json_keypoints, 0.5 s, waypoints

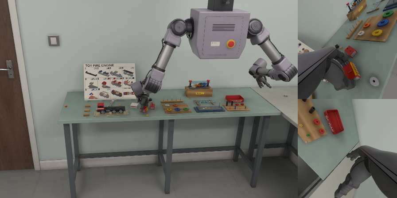R 321 -551 192, -23 -61 -76, 95 2 -30, 96, tips 15 -12 123, 26 105 124, 5 106 125, -16 106 122, -40 102 103. L 352 366 34, -1 0 -100, -88 47 1, 48, tips 15 -13 124, 23 -76 125, 5 -76 126, -11 -40 66, -27 -38 59. Base. Camera -1591 606 934, 91 -13 -39, -13 -99 2
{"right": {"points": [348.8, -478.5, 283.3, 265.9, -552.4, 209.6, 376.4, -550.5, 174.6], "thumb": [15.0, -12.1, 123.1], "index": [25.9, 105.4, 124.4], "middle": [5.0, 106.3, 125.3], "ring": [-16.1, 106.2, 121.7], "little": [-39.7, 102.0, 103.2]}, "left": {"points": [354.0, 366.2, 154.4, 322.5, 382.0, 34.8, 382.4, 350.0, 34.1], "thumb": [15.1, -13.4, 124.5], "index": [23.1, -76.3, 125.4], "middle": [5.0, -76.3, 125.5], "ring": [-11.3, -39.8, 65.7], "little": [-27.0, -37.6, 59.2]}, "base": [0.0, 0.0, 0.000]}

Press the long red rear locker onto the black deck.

{"right": {"points": [348.8, -478.4, 283.3, 265.9, -552.2, 209.6, 376.4, -550.3, 174.6], "thumb": [15.0, -12.0, 123.1], "ring": [-16.1, 106.2, 121.8]}, "left": {"points": [350.0, 444.3, 209.7, 324.2, 450.4, 90.0, 372.7, 437.4, 89.4], "thumb": [16.1, -28.4, 122.5], "index": [22.2, -68.0, 124.6], "middle": [5.0, -68.0, 123.3], "ring": [-11.3, -39.8, 60.5], "little": [-27.0, -37.6, 55.9]}}
